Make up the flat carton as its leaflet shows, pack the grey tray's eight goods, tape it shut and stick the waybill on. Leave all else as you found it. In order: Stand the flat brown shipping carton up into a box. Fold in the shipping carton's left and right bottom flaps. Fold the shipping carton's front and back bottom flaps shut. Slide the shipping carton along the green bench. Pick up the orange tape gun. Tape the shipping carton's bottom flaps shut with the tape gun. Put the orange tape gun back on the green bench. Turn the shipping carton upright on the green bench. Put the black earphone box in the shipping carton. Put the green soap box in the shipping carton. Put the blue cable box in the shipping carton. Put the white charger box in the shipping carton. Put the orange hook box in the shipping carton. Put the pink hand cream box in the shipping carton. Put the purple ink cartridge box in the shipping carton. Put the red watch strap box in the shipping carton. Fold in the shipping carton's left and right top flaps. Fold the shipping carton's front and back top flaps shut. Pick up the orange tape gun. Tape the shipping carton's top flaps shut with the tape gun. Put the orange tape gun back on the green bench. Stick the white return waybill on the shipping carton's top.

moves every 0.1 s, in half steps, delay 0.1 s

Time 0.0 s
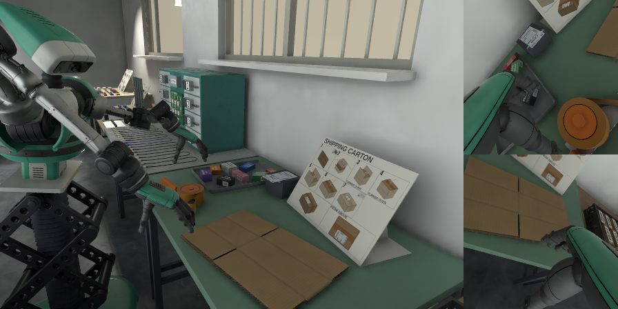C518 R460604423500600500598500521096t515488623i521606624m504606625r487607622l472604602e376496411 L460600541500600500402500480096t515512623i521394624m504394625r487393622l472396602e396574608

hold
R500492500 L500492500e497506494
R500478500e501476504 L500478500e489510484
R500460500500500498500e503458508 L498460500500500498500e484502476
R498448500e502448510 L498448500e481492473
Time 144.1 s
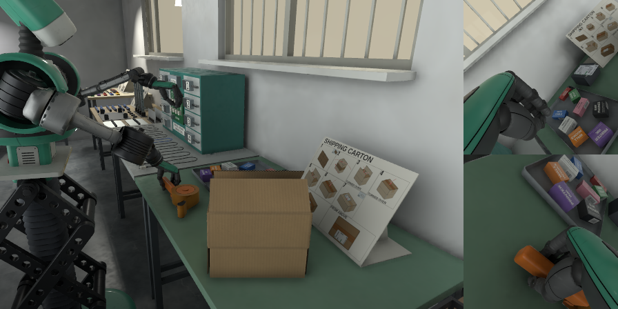C518 R432638561495600497583505555011t516527624i520554625m505552624r488556620l473553609e429564467 L440556597542591497410542507000t509458622i521452625m503448626r488449622l472447609e318550611

hold
hold
Rt500529490i499484493m499492496r500498499l501498499
Rt500509498i500495498m499498499r500499500l500499500
Rt500499500i499501500m500501500r500501500l500501500
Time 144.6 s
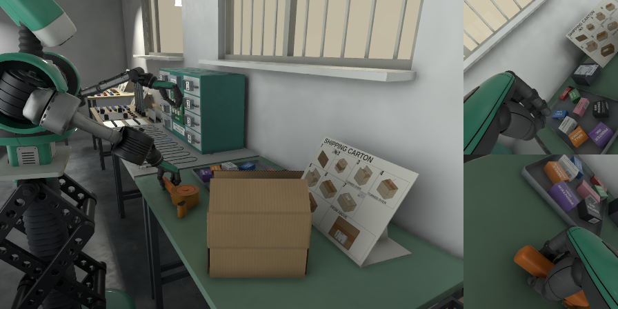C518 R432638560495600497583505555011t517527624i523554625m506552625r487556620l473553609e429564466 L440556597542591497410542507000t509458622i521452625m503448626r488449622l472447609e318550611

Ri499502500m501502500r500502500
Rt500499500i499502500m501502500r500503500l500502500
Rt500499499i500503500m501502499r500503500l500503500
Rt500496499i500510500m500509500r500507500l500508500
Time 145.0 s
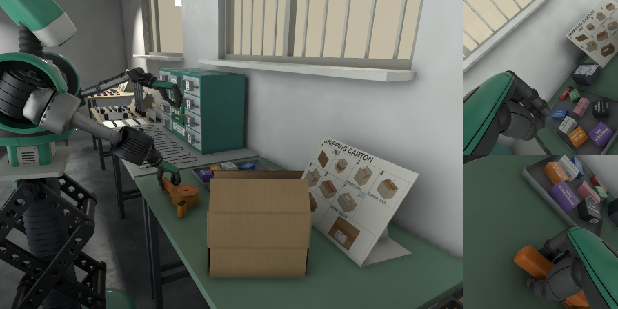C518 R432638561495600498583505555016t516524624i521555625m507555625r487558620l473555609e429564467 L440556597542591497410542507000t509458622i521452625m503448626r488449622l472447609e318550611

Rt499492500i500518500m499515500r500511501l500517500
Rt499487500i499524499m498516500r500512501l499519500
Rt499488501i499528498m498517501r500513501l499517500
Rt499494501i499523498m499513501r500513500l501511500
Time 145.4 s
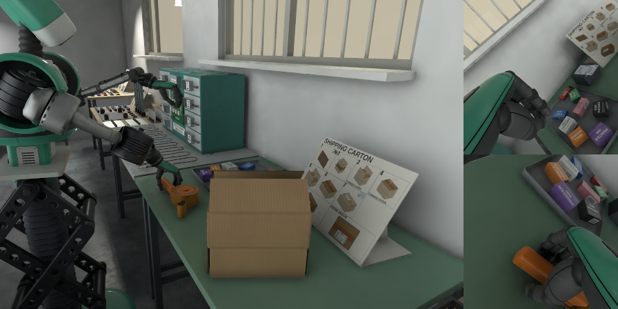C518 R432638561495600498583505555045t516513624i521576624m505571625r487571621l472574609e429564467 L440556597542591497410542507000t509458622i521452625m503448626r488449622l472447609e318550611

Rt500500501i499514498m499508500r500509500l501507500
Rt500503500i501496502m499506501l501504500
Ri501489503m499505501l500502500
hold
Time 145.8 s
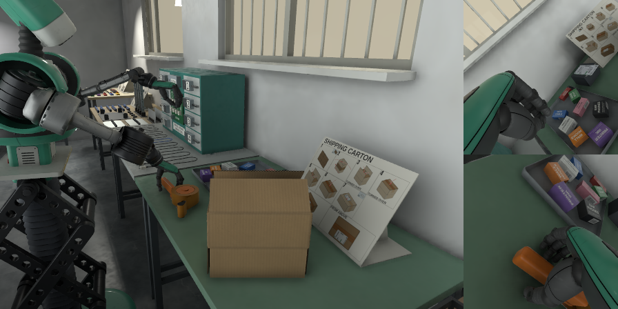C518 R432638561496600498583505555058t515511625i521589624m504580625r487581621l473583609e429564467 L440556597542591497410542507000t509458622i521452625m503448626r488449622l472447609e318550611

Ri500494501m499504501
Ri500495500
Rm500502500
Ri500497500
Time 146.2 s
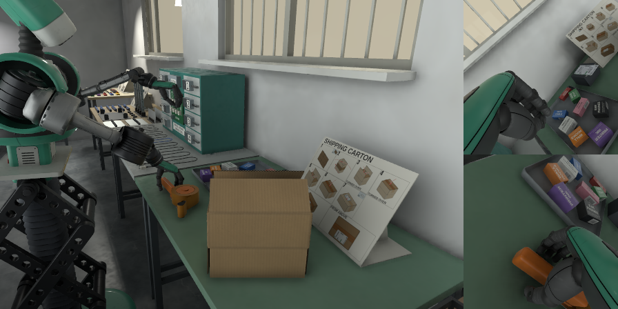C518 R432638561496600498583505555055t515512624i521581625m503582625r487581621l473584609e429564467 L440556597542591497410542507000t509458622i521452625m503448626r488449622l472447609e318550611

hold
Rm500501500
hold
R499496499
R499472496497502500500m500499500
R500444494i500501500
R500432497m500498500
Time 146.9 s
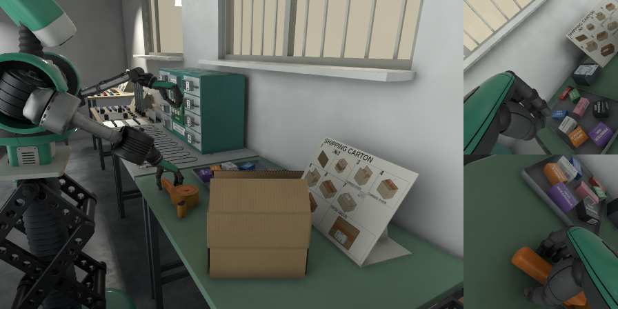C518 R432637560496600498583505555054t515512624i521580626m504583625r487581621l473584609e430563466 L440556597542591497410542507000t509458622i521452625m503448626r488449622l472447609e318550611

R500428500e518470496
R497428500e518468499
R500434500e516474499
R500462500e508486500
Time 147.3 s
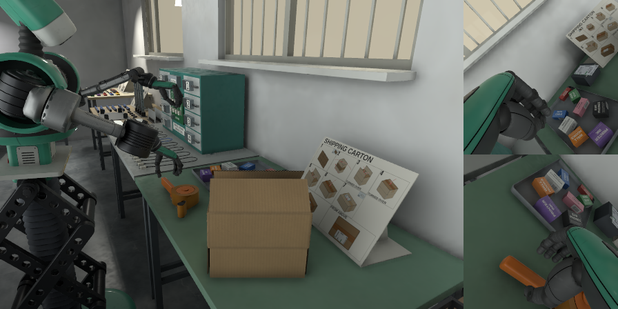C518 R432620560496600497584505555054t515512624i521581626m504582625r487581621l473584609e434557465 L440556597542591497410542507000t509458622i521452625m503448626r488449622l472447609e318550611

hold
hold
hold
hold
hold
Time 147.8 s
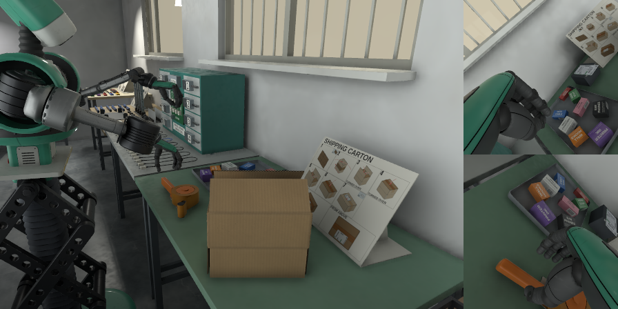C518 R432616560496600497584505555054t515512624i521581626m504582625r487581621l473584609e435555465 L440556597542591497410542507000t509458622i521452625m503448626r488449622l472447609e318550611

hold
R499500499
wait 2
R500506500500502500500i500499500l500501500
R500538500500506500500t500501500m500499500r500499500l500499500
R499570501500508500500
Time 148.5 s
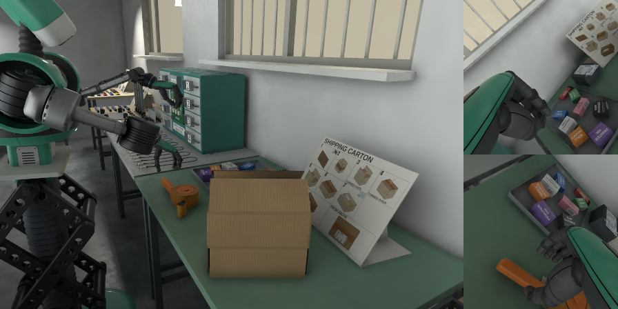C518 R432616560496600497584505554054t515512624i521581626m504582625r487581621l473584609e435556465 L440556597542591497410542507000t509458622i521452625m503448626r488449622l472447609e318550611

R496582501500508500500
R496574501501508499500e477528511
R500556500e483518509
R500540500e489512506
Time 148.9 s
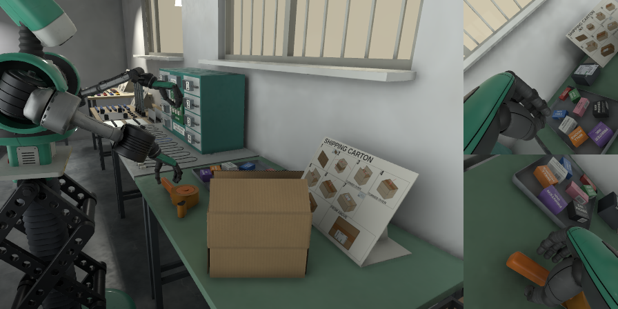C518 R431632560496600497587505549052t515513624i521580626m504581625r487581621l473583610e430562467 L440556597542591497410542507000t509458622i521452625m503448626r488449622l472447609e318550611

R501530499
R499524499
R499514499i500501500
hold
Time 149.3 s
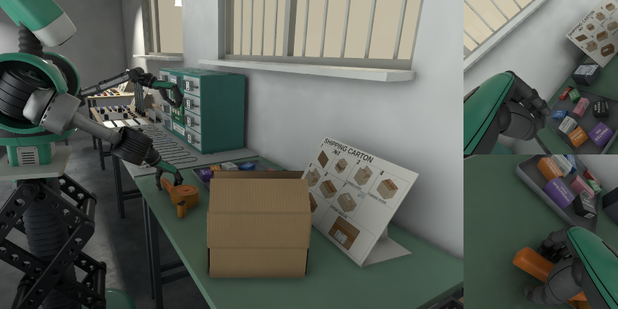C518 R432638560497600498587504548051t515513624i521579625m504580625r487581621l473583610e428564468 L440556597542591497410542507000t509458622i521452625m503448626r488449622l472447609e318550611

Ri501502500
hold
Rt500503500i501498501m500498501r500497500l500499500
R497508497t500505500i501496501m500496501r500495500l500496500
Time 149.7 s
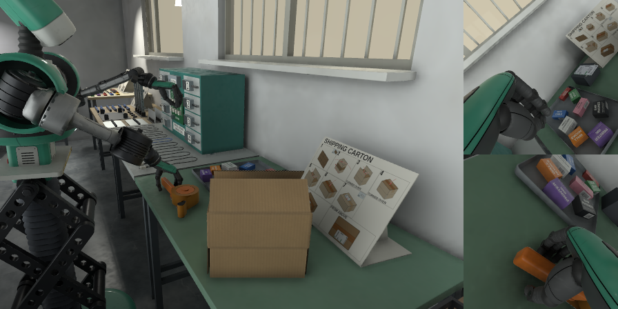C518 R432638561497600499587503548051t515513624i521579625m504580625r487581621l473583610e428565468 L440556597542591497410542507000t509458622i521452625m503448626r488449622l472447609e318550611

R497506497t500505500m500495501r500495500
Rt500504500i500495500m500495500r500495500l500497500
Rt500504500i500495500m500494500r500495500l500496500
Rt500504500i500495500m500494500r500495500
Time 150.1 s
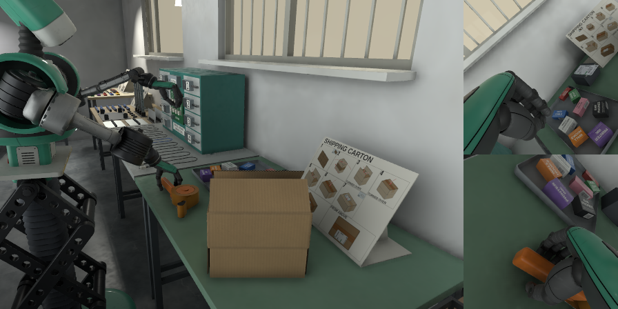C518 R432638560497600498588503548043t515518624i521578626m504576626r487575621l473579609e428565468 L440556597542591497410542507000t509458622i521452625m503448626r488449622l472447609e318550611

Rt500504500m500494500r500495500l500497500
Rt500504500i500494500m500494500r500495500l500496500
Rt500504500m500494500r500495500l500496500
Rt500504500m500494500r500495500l500496500
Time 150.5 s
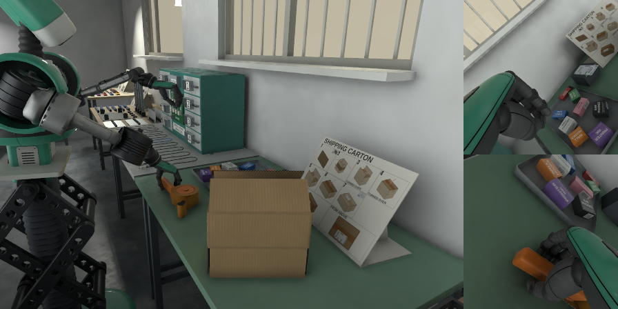C518 R432638561497600498588503548035t515523624i521578626m504568626r487568621l473574610e428565468 L440556597542591497410542507000t509458622i521452625m503448626r488449622l472447609e318550611

Rt500499500i500493500m500494500r500495500l500496500
Rm500494500r500495500l500495500
Rm500494500r500495500l500495500
Ri500492499m500494499r500495500l500494500
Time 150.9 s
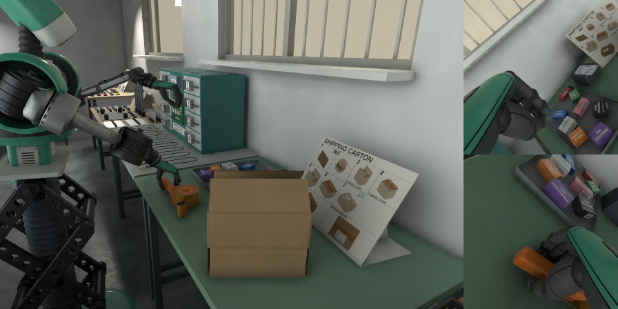C518 R432638561497600499587503548029t515524624i521576626m504560626r487562621l472569610e428565468 L440556597542591497410542507000t509458622i521452625m503448626r488449622l472447609e318550611

Rm500499499r500495500l500494500
Ri500492499r500495500l500494500
R497508497497500503500t500501500r501500500l500494500
Ri500494500r500501500l500494500
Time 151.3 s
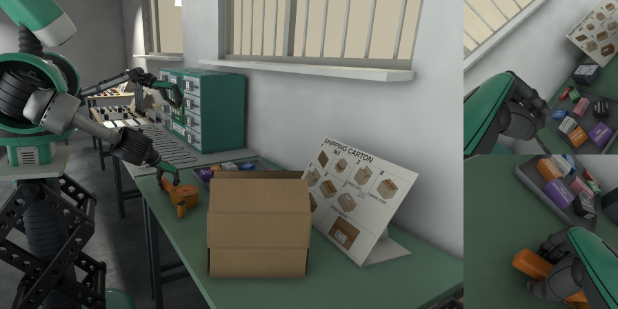C518 R432638561497600498587503548028t515522625i521572626m504558625r487557622l472561610e428565468 L440556597542591497410542507000t509458622i521452625m503448626r488449622l472447609e318550611

Rl500494500
Ri500494500
Ri500493499l501499499
R496508496i500493499
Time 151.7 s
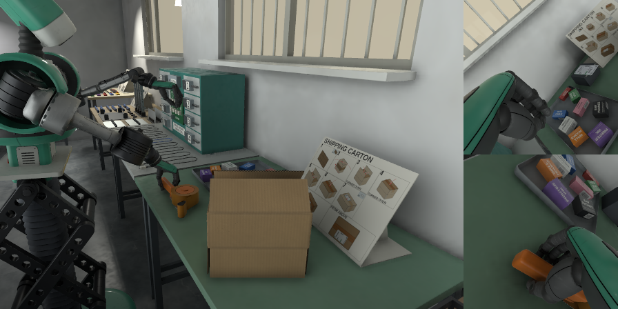C518 R432638561497600498587504548027t515522625i521570626m504558625r487558622l471555610e428565468 L440556597542591497410542507000t509458622i521452625m503448626r488449622l472447609e318550611

Ri500493499
hold
Ri500496500
Ri500496500
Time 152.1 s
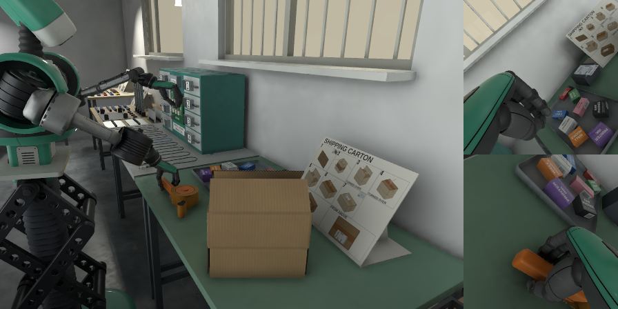C518 R432638561497600498587504548023t515522625i521563625m504558625r487558622l472556609e428565468 L440556597542591497410542507000t509458622i521452625m503448626r488449622l472447609e318550611

Ri500496500
Ri500495500
Ri500495500
Ri500495500
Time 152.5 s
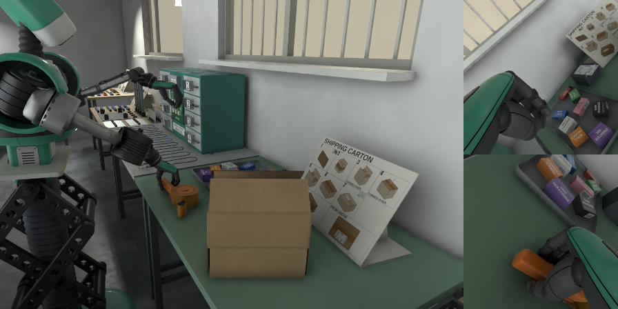C518 R432638561496600498587504548022t515522625i521560626m504558625r487558622l472556609e428565468 L440556597542591497410542507000t509458622i521452625m503448626r488449622l472447609e318550611

Ri500494500
Ri500494500
Rt500506499i500497499r500499500
Rt501521495i500491496m501496499r500497499
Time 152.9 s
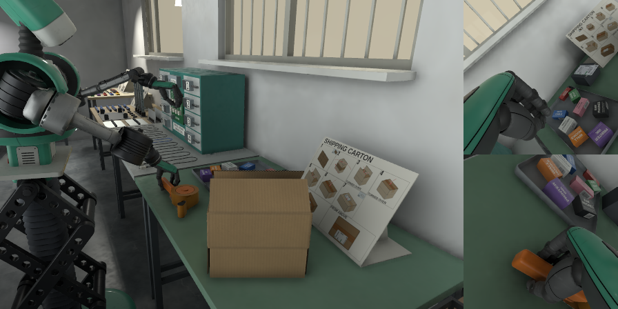C518 R432638561496600498587504548020t515522625i521555627m504558625r487558622l472556609e428565468 L440556597542591497410542507000t509458622i521452625m503448626r488449622l472447609e318550611

Rt503536487i499483491m501492496r501495498
Rt505544480i499478488m501489495r501493497l501497499
Rt505542481
Ri500477489l501496499
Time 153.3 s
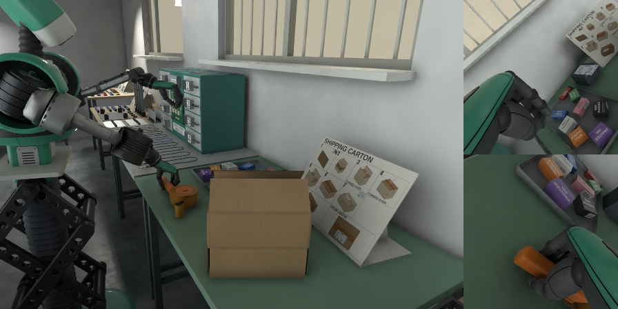C518 R431639561496600498587504549011t516528623i520555625m505555624r488557621l472556609e428565468 L440556597542591497410542507000t509458622i521452625m503448626r488449622l472447609e318550611

Ri500476489
Rt503539482
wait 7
Rt502540482m500491495l502497499
hold
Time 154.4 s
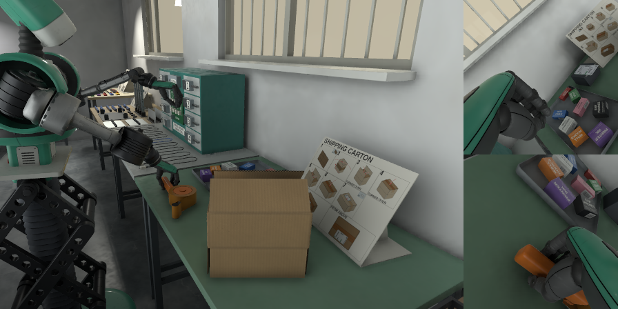C518 R431638561496600498587505549011t517528624i520555625m505554624r487556621l472555609e428565468 L440556597542591497410542507000t509458622i521452625m503448626r488449622l472447609e318550611

hold
hold
hold
R500500500500500500500
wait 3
R500500500500500500500
hold
hold
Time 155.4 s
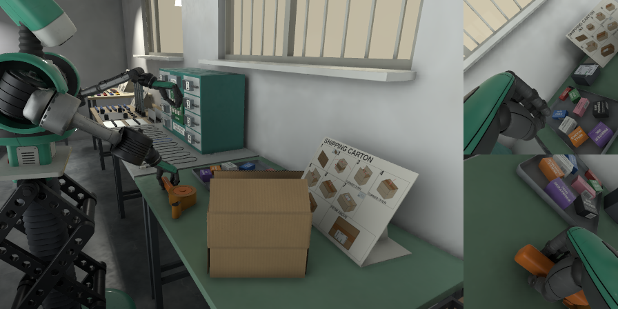C518 R431638561495600498587505549011t516528624i520555625m505554624r487556621l472554609e428565468 L440556597542591497410542507000t509458622i521452625m503448626r488449622l472447609e318550611

Rt501539482r501493497l503497499
Rt500529490i500482493m500494497r501495498l502498499
Rt500509498i500495498m500498499r500499500l500499500
Rt500499500i500501500m500501500r500501500l499501500
Ri500502500m500502500r500502500l500502500
Rt500499499i500502500m500502500r500503500l500502500
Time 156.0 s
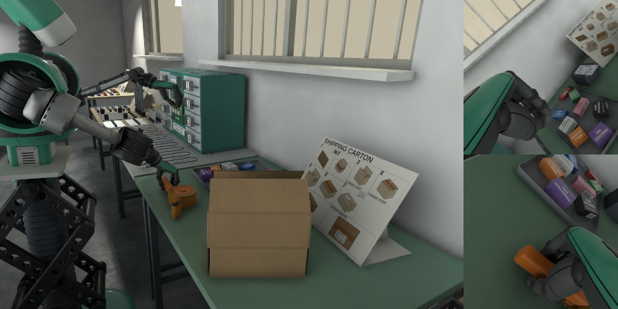C518 R431638561495600498587505549015t516526624i520556625m505555625r487557621l472555609e428565468 L440556597542591497410542507000t509458622i521452625m503448626r488449622l472447609e318550611

Rt500499499i500503500m500502500r500503500l500503500
Rt500496500i499509500m500508500r500508500l500507500
Rt499491500i500519499m500514500r500510500l500515500
Rt499487500i501524499m500518500r500515500l499516501
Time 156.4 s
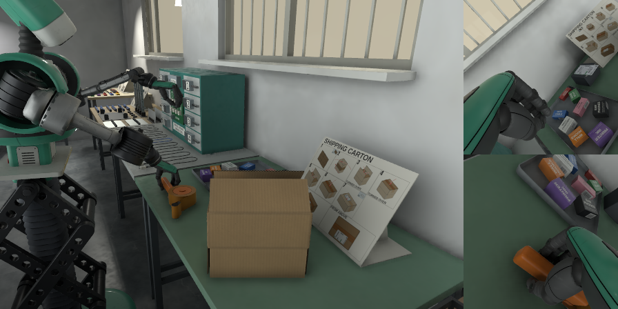C518 R431638561496600498587505549024t516522624i519561625m505562625r488563621l472561609e428565468 L440556597542591497410542507000t509458622i521452625m503448626r488449622l472447609e318550611

Rt499488500i502526498m500517500r500516500l500516500
Rt499495501i502520499m500511501r500512500l501511500
Rt500500501i501508500l501508500
Ri500495502m499502501l501505500
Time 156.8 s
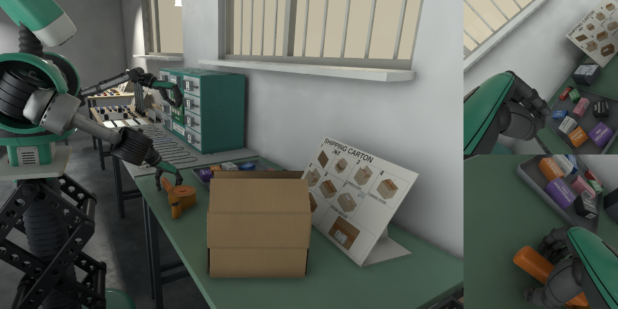C518 R431638561496600498587505549060t515510624i521591623m505579625r487581622l472580609e428565468 L440556597542591497410542507000t509458622i521452625m503448626r488449622l472447609e318550611

Ri500490502m499502501
Rm499503501
Ri500495500
Rm500502500
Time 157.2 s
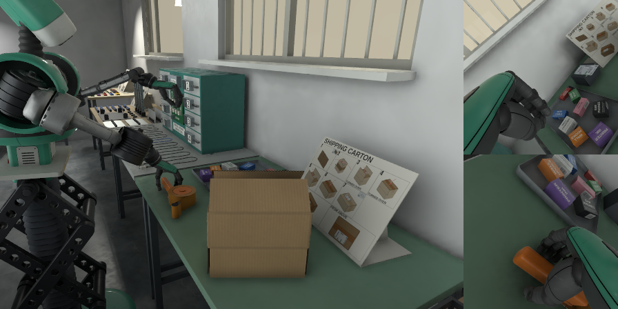C518 R431638561496600498587505549055t515512625i521583625m504581626r487582621l473584609e428565468 L440556597542591497410542507000t509458622i521452625m503448626r488449622l472447609e318550611

Ri499497500m500502500
Ri499500500
Rm500502500
Ri500501500
hold
R501494499
R500470497499502501500
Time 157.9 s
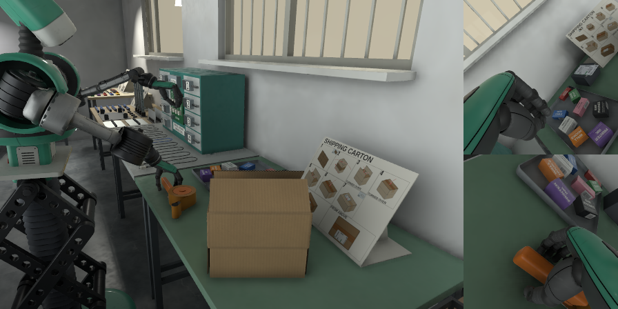C518 R431638561496600498587505549055t515512625i521581625m504582625r487582621l473584609e428565468 L440556597542591497410542507000t509458622i521452625m503448626r488449622l472447609e318550611

R497444497m500499500
R499432499
R499428499
R500428500e518470501
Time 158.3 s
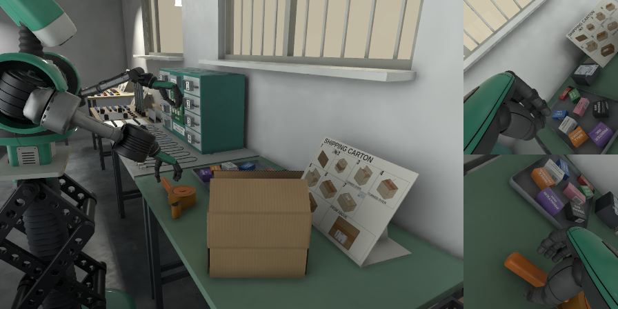C518 R431626560495600498587505548055t515512625i521581625m504582625r487582621l473584609e431562466 L440556597542591497410542507000t509458622i521452625m503448626r488449622l472447609e318550611

R500436500e517470503
R499460501
hold
hold
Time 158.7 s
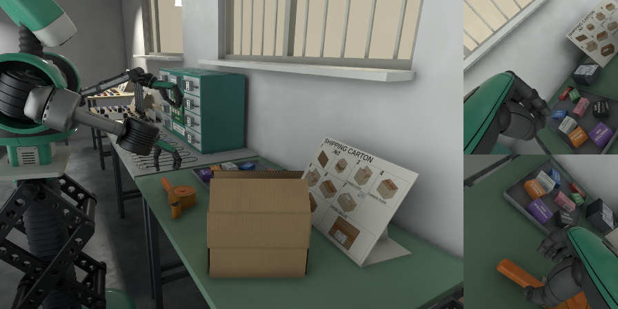C518 R431615560495600498587505548055t515512625i521581625m504582625r487582621l473584609e434556466 L440556597542591497410542507000t509458622i521452625m503448626r488449622l472447609e318550611

hold
R500538500499504499500t500501500r500499500l500499500
R499576501500508500500t500505499i500497500m500499500
R497586500500508500500t500501500i500499500
R500574500501506499500t500504500i500497500m500498500e479526510
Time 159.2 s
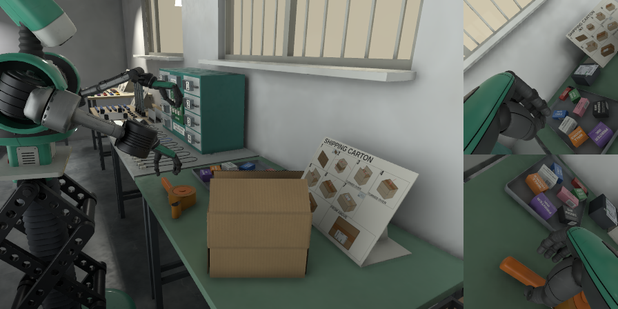C518 R431624560495600497589506546053t515513624i521581625m504582625r487581622l473583609e432560467 L440556597542591497410542507000t509458622i521452625m503448626r488449622l472447609e318550611

R500556500t500499500i500501500m500499500e483516509
R500540500e487512504
R499530499500500500500
R499524499
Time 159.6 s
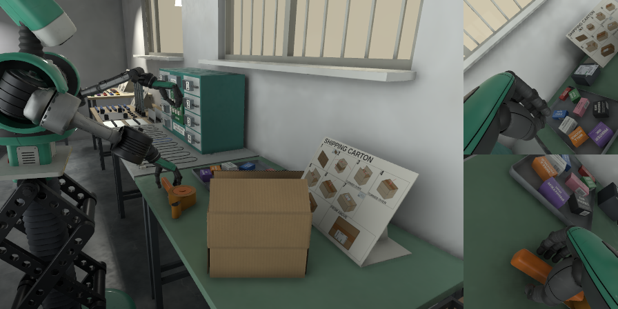C518 R431636561495600498590505543050t515514624i521580625m504580625r487581622l473583609e428564469 L440556597542591497410542507000t509458622i521452625m503448626r488449622l472447609e318549611

R501512499
hold
hold
R497512497500500497500t500503500i501498500m500498500r500497500l500498500
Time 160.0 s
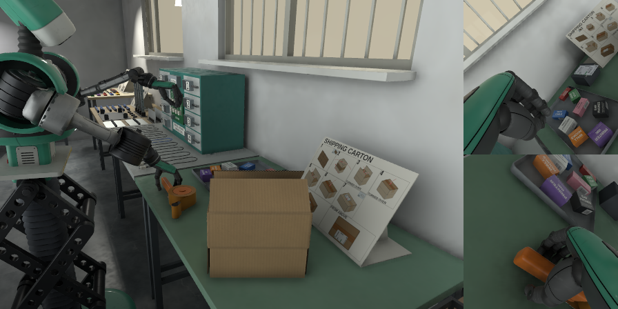C518 R431638561496600498590504543050t515514624i520579625m504580625r487581622l473583609e427565469 L439556597542591497410542507000t509458622i521452625m503448626r488449622l472447609e318550611

R497512497501500496500t500505500i501496500m500496500r500495500l500496500
Rm500496500r500495500
Rt500505500i500496500m500496500r500495500l500496500
Ri500496500m500496500r500495500l500496500
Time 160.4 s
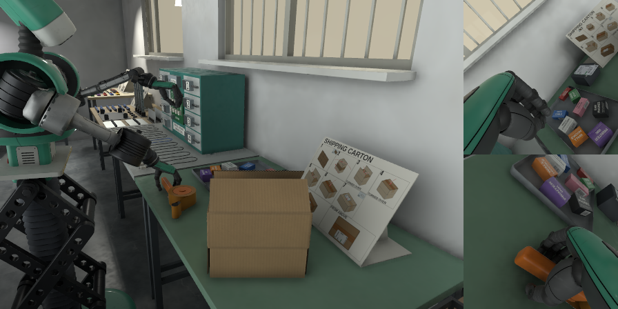C518 R431639561499600500590501543046t515516624i521577625m504576625r488576622l473579609e427566469 L440556597542591497410542507000t509458622i521452625m503448626r488449622l472447609e318550611

Rm500496500r500495500l500496500
Rt500505500m500496501r500495500l500496500
Rm500496501r500495500l500496500
Rt500506500m500495500r500495500l500496500
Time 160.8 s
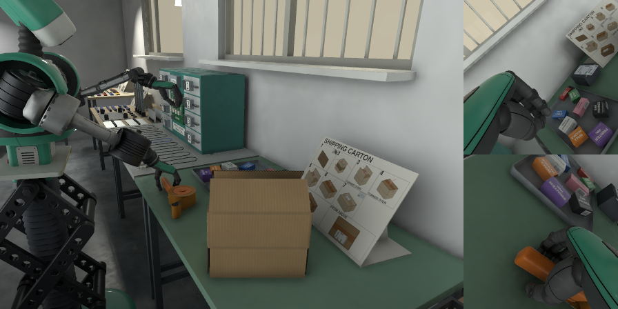C518 R431639561499600500590501543042t515517624i521577625m504572625r488571622l473575609e427566469 L440556597542591497410542507000t509458622i521452625m503448626r488449622l472447609e318550611

Ri500496501m500495500r500495500l500496500
Rt501506500m500495500r500495500l500495500
Rt501506500i500496500m500495500r500495500l500495500
Rt500506500i500494500m500495500r500495500l500495500
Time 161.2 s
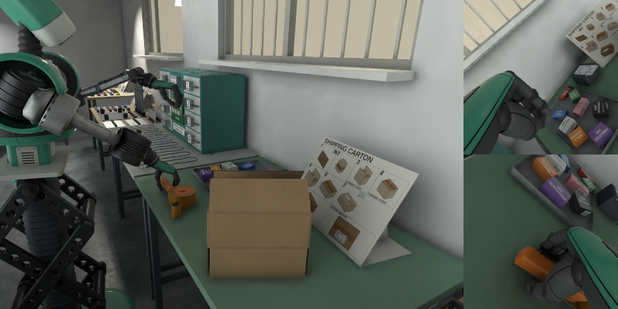C518 R431638561499600500590501543033t515522625i521573626m504566625r488564622l473569609e427566469 L440556597542591497410542507000t509458622i521452625m503448626r488449622l472447609e318550611

Rt500506500m500495500r500495500l500494500
Rt500507500i500494500m500495500r500495500l500494500
Rt500502500i500493500m500495500r500497500l500494500
Ri500493499m500495500r500500499l500494500
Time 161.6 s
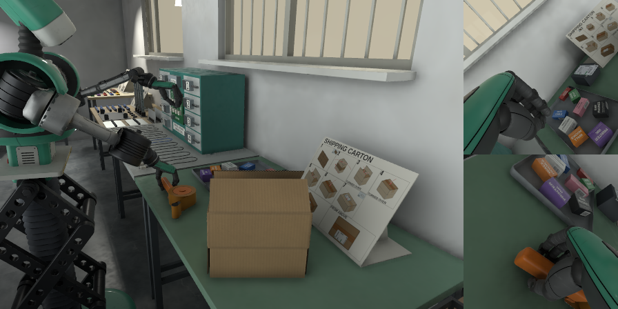C518 R431638561499600500590501543025t515525625i521571626m504559625r487559622l472561610e427566469 L440556597542591497410542507000t509458622i521452625m503448626r488449622l472447609e318550611

Ri500493499m500500499r500500499l500494500
Rt500502499i500492499m500501499
Rl501499499
Ri500496500l501500499
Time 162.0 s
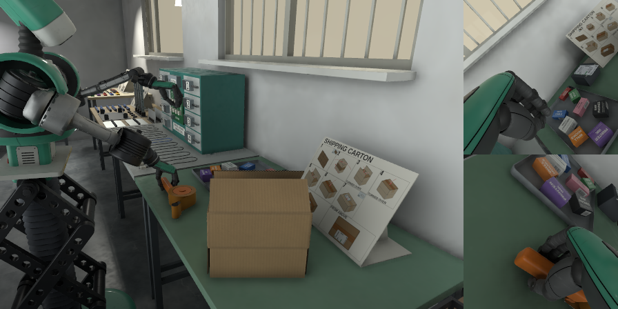C518 R431638561498600500590502544020t515526625i521563625m504558625r487559622l472557610e427566469 L440556597542591497410542507000t509458622i521452625m503448626r488449622l472447609e318550611

Ri500496500
Ri500496500
Ri500495500
Ri500494500
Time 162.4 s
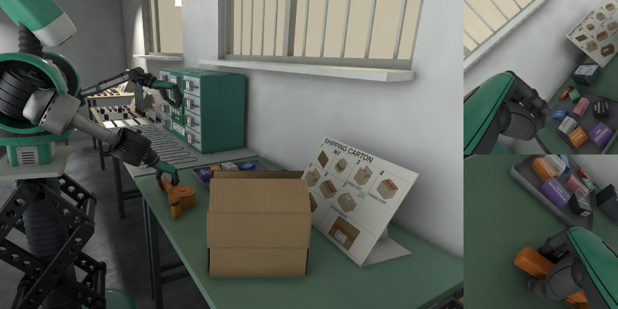C518 R431638561499600500590501543020t515525625i521561626m504559625r487559622l472557609e427566469 L440556597542591497410542507000t509458622i521452625m503448626r488449622l472447609e318550611

Ri500493500
Ri500492499
Rt500504500i500492499
Rt501519495i499488495m501496498r500498499l500499500
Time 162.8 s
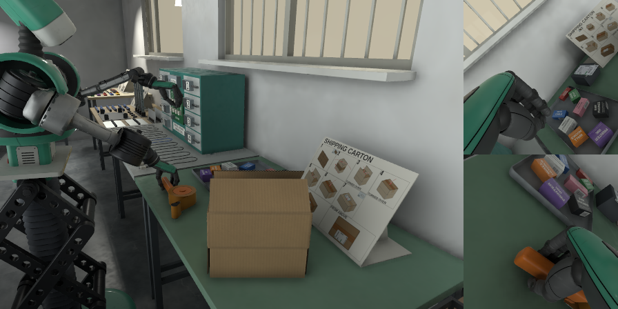C518 R431638561499600501590500543018t515525625i522557627m504559625r487559622l472557609e427566469 L440556597542591497410542507000t509458622i521452625m503448626r488449622l472447609e318550611

Rt503535487i498482491m501492496r501496499l500498499
Rt505544479i498475487m501489495r501495498l501497499
Rt505541480i498477488l501496499
Ri499476489r501494498
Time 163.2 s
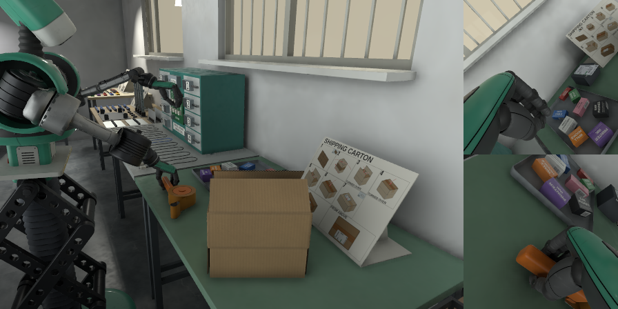C518 R431638561499600500590501544010t515531624i520556625m505556624r488558621l472557609e427566469 L440556597542591497410542507000t509458622i521452625m503448626r488449622l472447609e318550611

hold
Rt501519493i499491496m500488492r501490495l501500500
Rt499487500i499490496m500485491r501484492
Rt498482499
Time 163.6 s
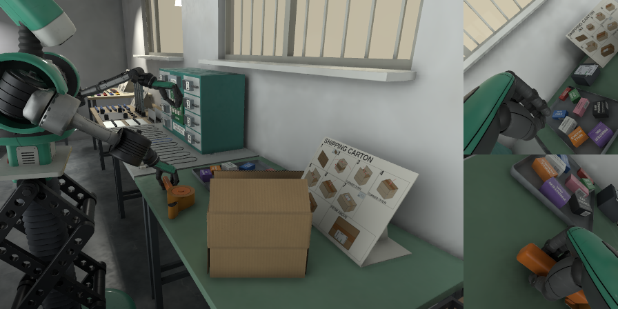C518 R431639561499600500590501544001t516535622i521553624m505549620r488554619l472558610e427566469 L440556597542591497410542507000t509458622i521452625m503448626r488449622l472447609e318550611

Rt499477501i500497499r501493496l501499499
Rt499479502i500498499m500496497r501494496l499500500
Rt499481502r501493495
Rt499487502i500498499r501492494
